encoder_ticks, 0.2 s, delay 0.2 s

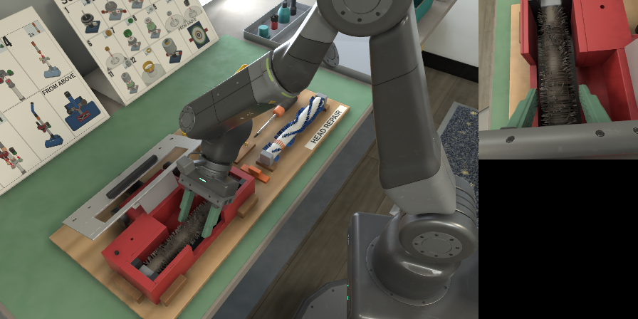R joints 8 33 98 48 48 74, 503 14 914, 25 52 -82, 90 -44 0, 55. Torso joints 444. Base. Camera 306 434 1600, 15 -66 -74, -98 -19 -3
2143,2429,3169,2594,2589,2893,55,444,0,0,2048

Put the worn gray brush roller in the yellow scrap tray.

2143,2429,3169,2594,2588,2893,34,444,0,0,2048
